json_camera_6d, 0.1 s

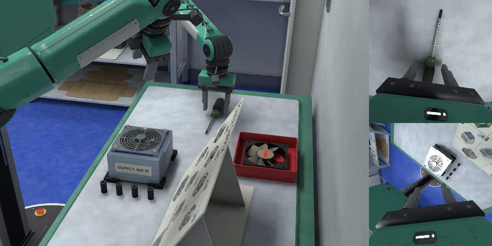R -92 -129 1043, -21 53 82, 41 81 -42, 55. L 103 -50 1544, 0 86 51, -95 -15 26, 60. Base. Camera 795, 0 -86 -52
{"right": {"position": [-0.092, -0.129, 1.043], "rotation": [0.885, -0.250, 0.392, 0.414, 0.808, -0.419], "gripper": 0.055}, "left": {"position": [0.103, -0.050, 1.544], "rotation": [-0.300, 0.491, -0.818, -0.954, -0.153, 0.257], "gripper": 0.060}, "base": [0.000, 0.000, 0.000]}

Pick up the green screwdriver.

{"right": {"position": [-0.092, -0.129, 1.043], "rotation": [0.885, -0.250, 0.392, 0.414, 0.808, -0.419], "gripper": 0.055}, "left": {"position": [0.103, -0.036, 1.552], "rotation": [-0.300, 0.491, -0.818, -0.954, -0.152, 0.259], "gripper": 0.060}, "base": [0.000, 0.000, 0.000]}
